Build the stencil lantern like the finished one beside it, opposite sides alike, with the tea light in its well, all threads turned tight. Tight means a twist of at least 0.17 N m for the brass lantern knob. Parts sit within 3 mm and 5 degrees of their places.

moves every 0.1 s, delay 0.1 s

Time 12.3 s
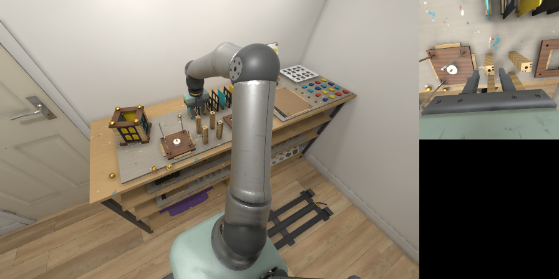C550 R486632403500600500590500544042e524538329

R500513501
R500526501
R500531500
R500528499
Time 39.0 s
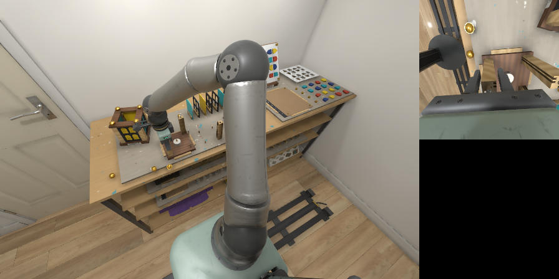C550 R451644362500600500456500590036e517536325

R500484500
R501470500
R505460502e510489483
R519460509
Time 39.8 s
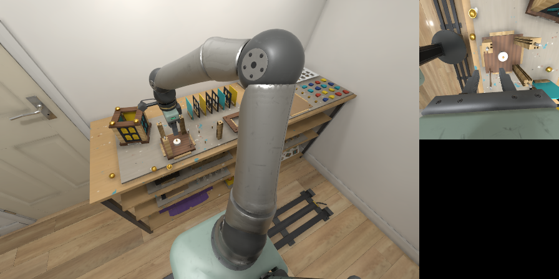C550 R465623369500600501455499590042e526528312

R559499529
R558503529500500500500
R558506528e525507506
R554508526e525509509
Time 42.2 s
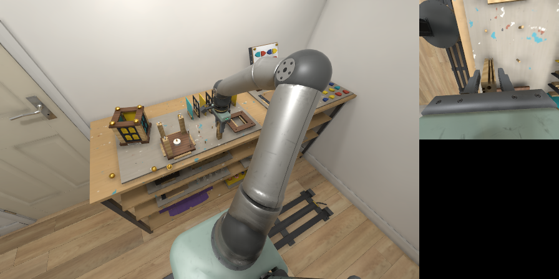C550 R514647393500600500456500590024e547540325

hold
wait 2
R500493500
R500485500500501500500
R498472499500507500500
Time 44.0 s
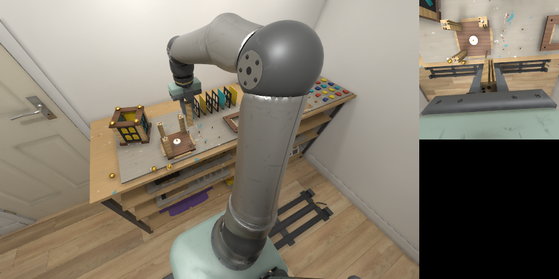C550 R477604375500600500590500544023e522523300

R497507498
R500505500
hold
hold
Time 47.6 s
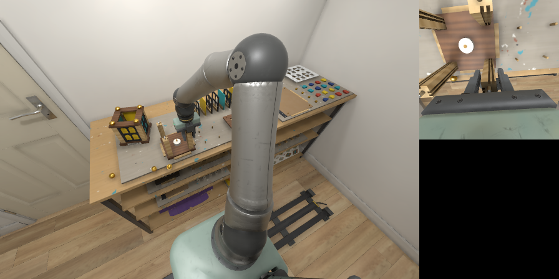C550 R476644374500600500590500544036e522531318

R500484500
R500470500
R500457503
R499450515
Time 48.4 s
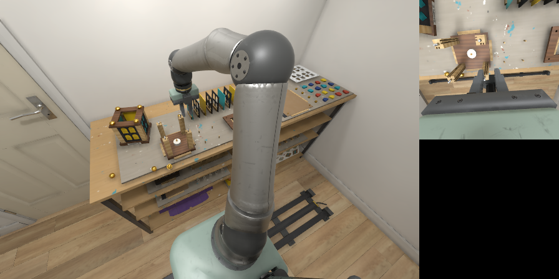C550 R475615393500600500590500544022e522532320

R496501566
R495508566
R495514564501500500500
R496522557
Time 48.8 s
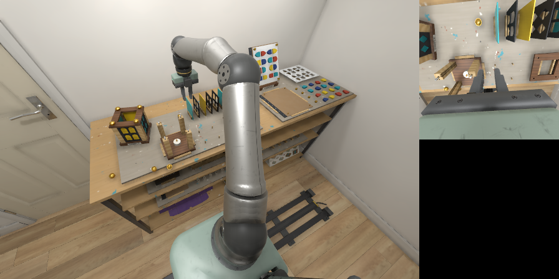C550 R473616418500600499589500545022e518546337

R497529547
R498532530
R499530516
R499522506
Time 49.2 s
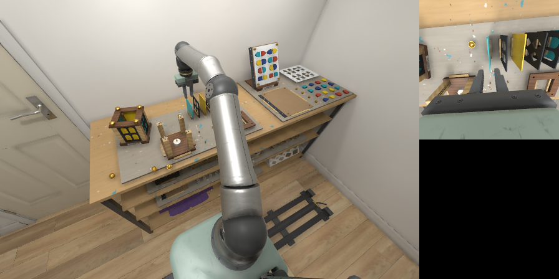C550 R472629435500600500589500545022e509568353

R499515502
R500507500
hold
hold
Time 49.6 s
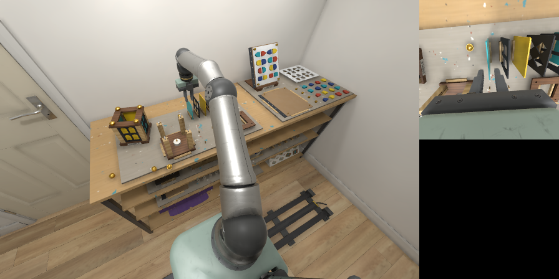C550 R472633436500600500589500545022e509569354

R499509501
R499518501
R500517500
R500510500
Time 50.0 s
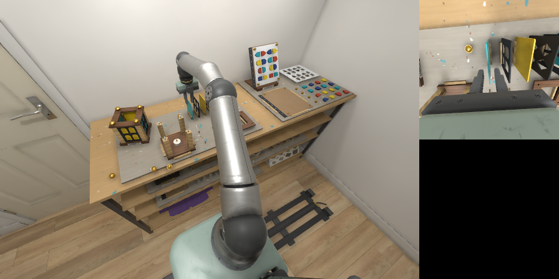C550 R472638436500600500589500545022e510571354

R500505500
hold
hold
R500499500500500500478
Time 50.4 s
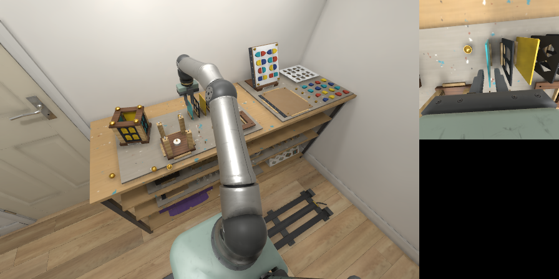C550 R471640436500600500589500545022e510571355

hold
hold
hold
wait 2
R500494500
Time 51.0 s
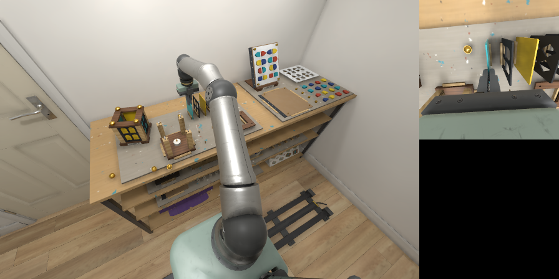C550 R472640436500600500589499545002e510571355

R500485500
R500472500
R499460499
R498448494499499501500e497492495
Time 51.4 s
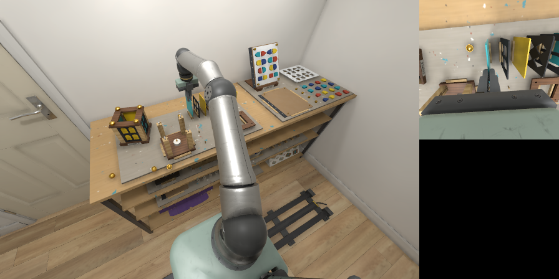C550 R472631436500600500589500545002e509570354

R496443487499500502500e499487492
R493447475498500504500e505473484
R487454462497500505500e512461476
R485463453497500505500e517456469
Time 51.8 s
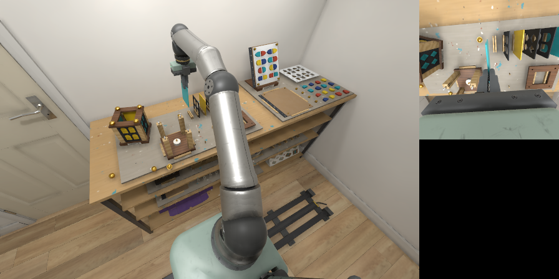C550 R468605425495600498589506545002e511557346

R483472447497500506500
R481479443496500507500
R481483441496500507500
R481489441496500506500
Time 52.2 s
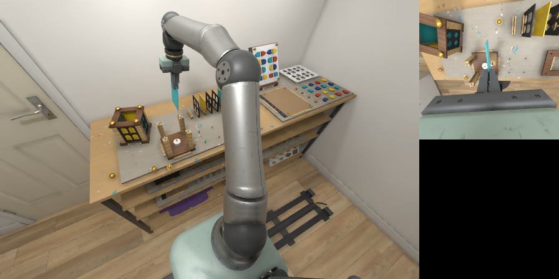C550 R461596404487599494588515545002e517543334

R481494441497500505500
R483503447498500504500
R486512455498500503500
R491520471498500502500
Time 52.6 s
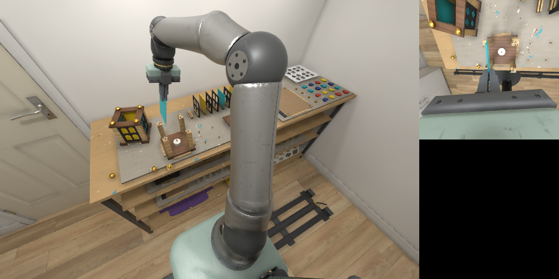C550 R453596378479597490587523544002e520529313

R496523486
R499519496
R500512499
R500505500
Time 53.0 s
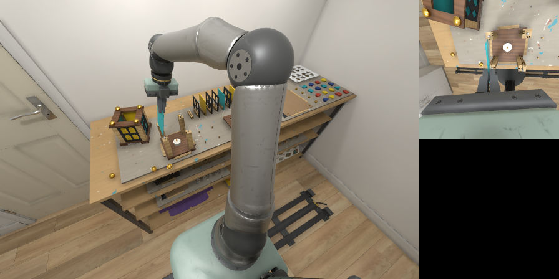C550 R452603374479597489587524544002e521528312

hold
hold
R500506501500500501500
R500511501e504502505
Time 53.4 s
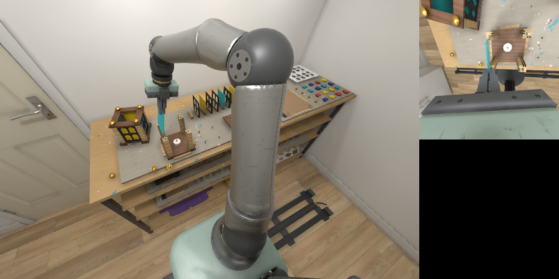C550 R452605374478597489587524544002e521528313

R500508501e503502504
R500504500e501501502
R501502500
R503502501
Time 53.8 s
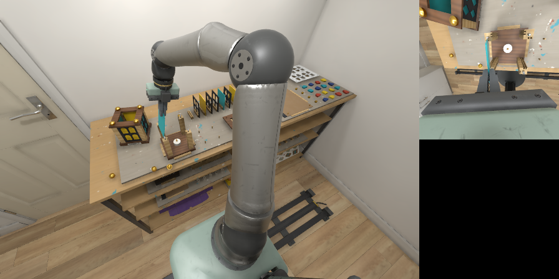C550 R452607374478597489586525544002e521529314

R503502501501500498500
R501502501502500496500
R496501499504501493500
R492500496505501490500
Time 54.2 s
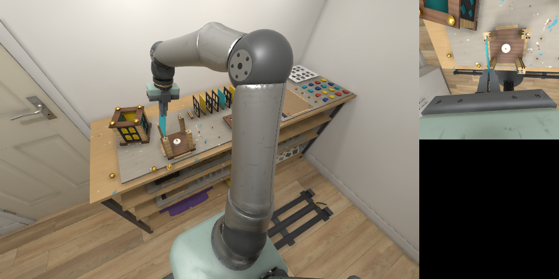C550 R452608374481598490587521544002e521529314

R488501495506500488500
R487501495506500489500
R491499497504500493500
hold
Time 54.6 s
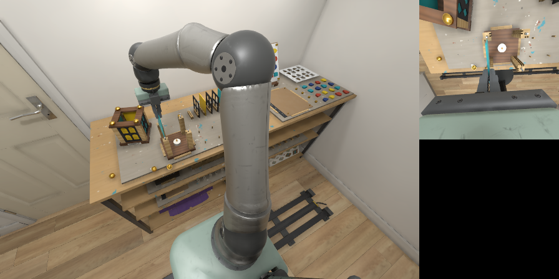C550 R447608372498600499589502545002e513529313

hold
R500500500501500501500
hold
hold
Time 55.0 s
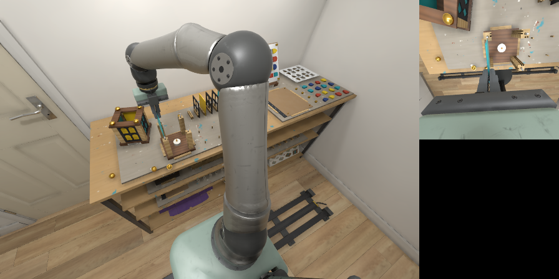C550 R447608372498600499589502545002e513529313

R499510500501500499500
R498521499
R498533500501500499500
R500540500
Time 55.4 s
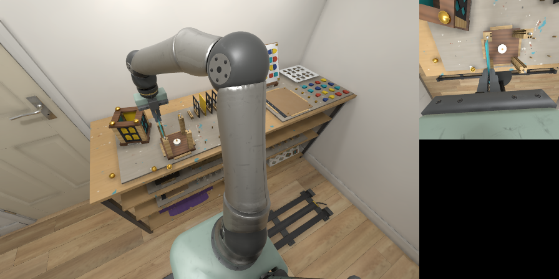C550 R446616372500600500589500545002e512530315

R500541500
R500536500
R500527500e499508513
R500519500
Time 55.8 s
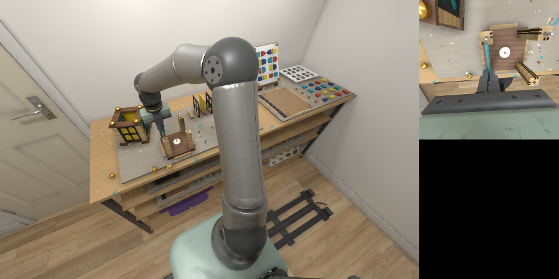C550 R446632371500600500589500545002e511534321

R500511500
R500507500
hold
hold
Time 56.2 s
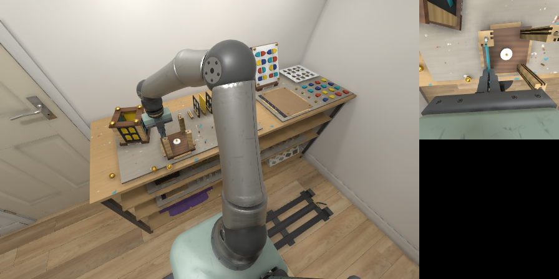C550 R447636371500600500589500545002e510535322

hold
R500500500500500500514
hold
hold
hold
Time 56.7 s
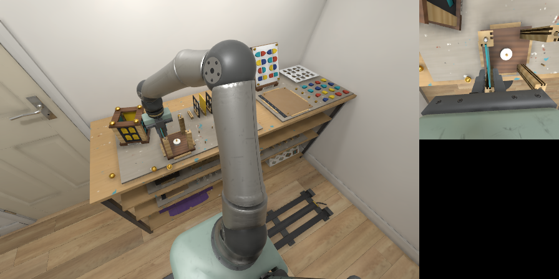C550 R447636371500600500589500545016e510535322

hold
hold
R500495500
R500492500
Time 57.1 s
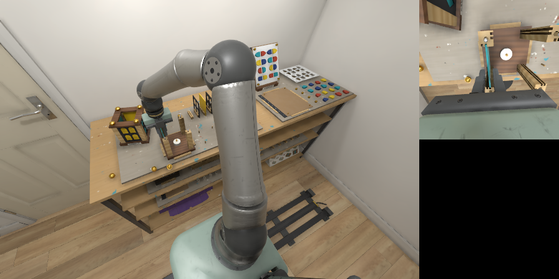C550 R447636371500600500589500545016e510535322

R500494500
hold
hold
hold
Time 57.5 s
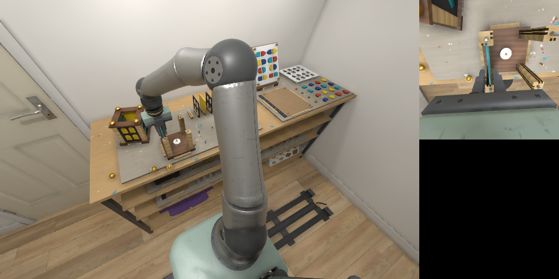C550 R446633371500600500589500545016e510534321

R500497500
R500491500e500491500
R500483500e500482501
R500478500e500478500
R500477500e500479499
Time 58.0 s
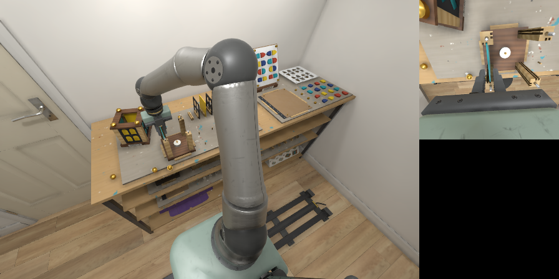C550 R446633371500600500589500545016e510533321

R500479500e500480500
R500486500e500484502
Re499492502
hold
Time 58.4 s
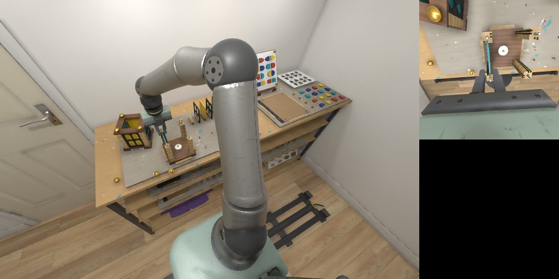C550 R446633371500600500589500545016e511534321

hold
hold
hold
B500499500
B500492500
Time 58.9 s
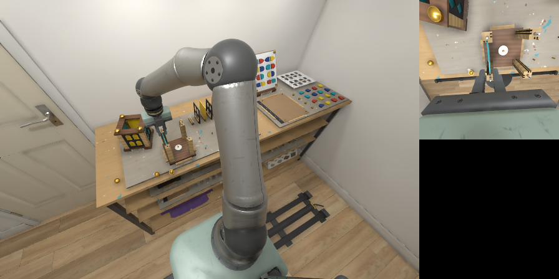C550 R446633371500600500589500545016e510534321

B500480500
B500466500
B500455501
B500447501
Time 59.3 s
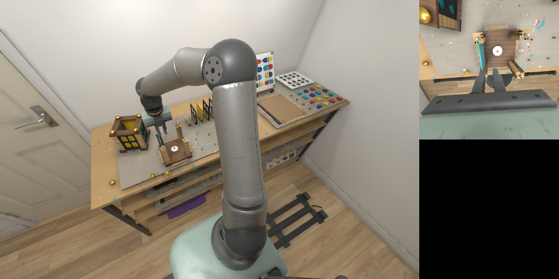C550 R447633371500600500589500545016e513534323

B500442501
B500438501
B500438501
B500440501
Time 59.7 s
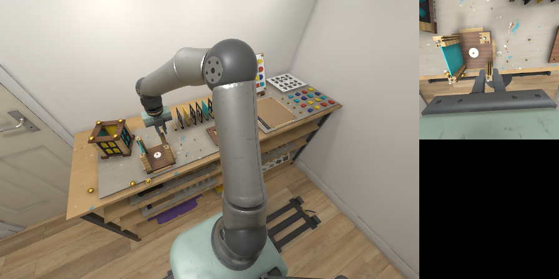C550 R446633371500600500589500545016e513534323

B500445500
B500452500
B499461501
B499473501
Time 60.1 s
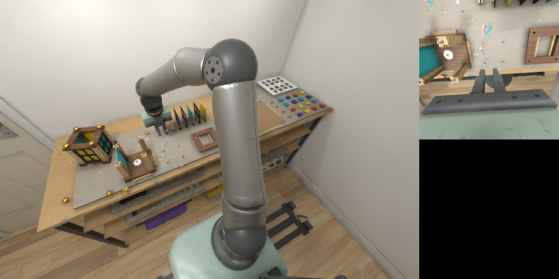C550 R446633371500600500589500545016e510534321

B501485500
hold
hold
hold
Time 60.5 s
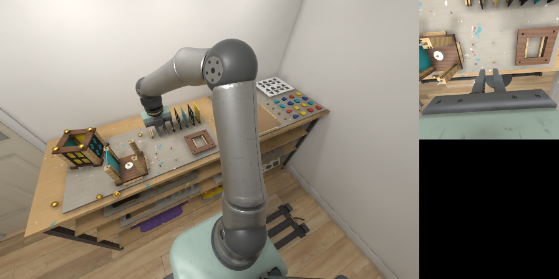C550 R446633371500600500589500545016e510534321

hold
hold
hold
hold
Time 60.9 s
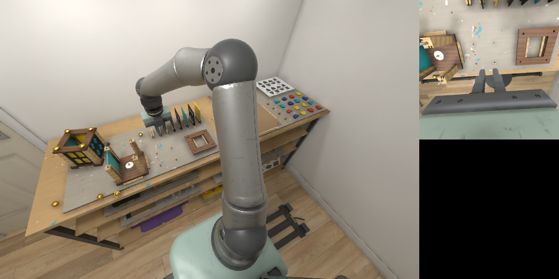C550 R446633371500600500589500545016e510534322

R500500506
R499501515
R497502529
R496502540500500500506
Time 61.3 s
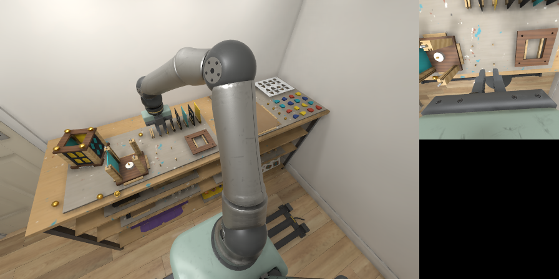C550 R446634376500600500589500545016e509537326

R495502551
R495503559
R495505562
R495507561500501500500
